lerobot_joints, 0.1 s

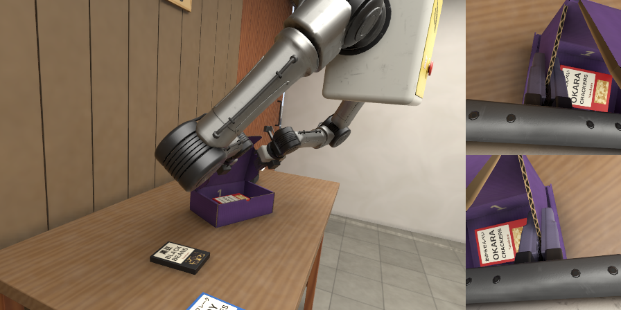R joints 30 34 -82 121 -15 -101 99, 385 -141 168, 71 -27 -66, -37 -93 -2, 2. L joints 32 33 -75 114 -6 -67 69, 456 69 169, 73 -20 -66, -25 -97 2, 2. Torso joints 505. Base. Camera -136 803 424, 55 -81 -21, -82 -57 8
{"right_j1.pos": 29.6, "right_j2.pos": 33.8, "right_j3.pos": -82.1, "right_j4.pos": 121.3, "right_j5.pos": -14.7, "right_j6.pos": -101.3, "right_j7.pos": 99.4, "right_grip.pos": 2, "left_j1.pos": 31.7, "left_j2.pos": 32.6, "left_j3.pos": -74.9, "left_j4.pos": 113.6, "left_j5.pos": -5.6, "left_j6.pos": -67.1, "left_j7.pos": 69.1, "left_grip.pos": 2, "t1.pos": 504.5, "forward.pos": 0.0, "left.pos": 0.0, "turn_left.pos": 0.0}

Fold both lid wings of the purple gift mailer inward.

{"right_j1.pos": 27.8, "right_j2.pos": 32.2, "right_j3.pos": -88.0, "right_j4.pos": 117.6, "right_j5.pos": -28.0, "right_j6.pos": -102.6, "right_j7.pos": 103.3, "right_grip.pos": 0, "left_j1.pos": 25.3, "left_j2.pos": 33.7, "left_j3.pos": -75.0, "left_j4.pos": 112.2, "left_j5.pos": -22.6, "left_j6.pos": -60.3, "left_j7.pos": 76.7, "left_grip.pos": 0, "t1.pos": 504.8, "forward.pos": 0.1, "left.pos": 0.0, "turn_left.pos": 0.0}
